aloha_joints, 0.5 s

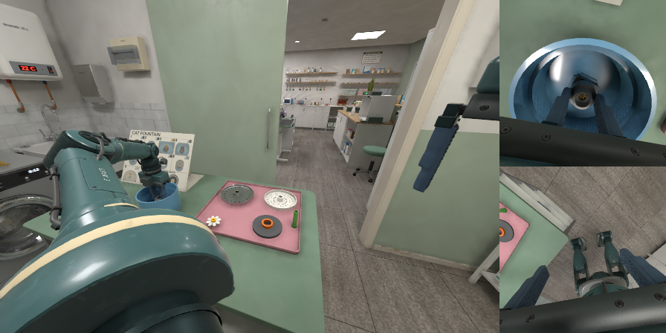R joints 143 6 -101 78 -38 97 -110, 351 33 377, 0 0 -100, 0 -100 0, 110. L joints 41 110 -81 54 126 -70 -25, 120 787 55, -1 0 -100, 59 -81 -1, 37. Torso joints 371. Base. Head 54 24. Camera 83 75 472, 53 74 -41, 81 -59 0
[0.715, 1.915, -1.415, 0.941, 2.199, -1.229, -0.434, 0.33, 2.496, 0.104, -1.765, 1.367, -0.658, 1.697, -1.913, 1.00, 0.371, 0.000, 0.000, 0.000, 0.943, 0.427]

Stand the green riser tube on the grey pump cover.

[0.621, 2.056, -1.174, 1.154, 2.135, -1.322, -0.258, 0.33, 2.494, 0.105, -1.766, 1.370, -0.659, 1.694, -1.912, 1.00, 0.372, 0.000, 0.000, 0.000, 0.943, 0.427]
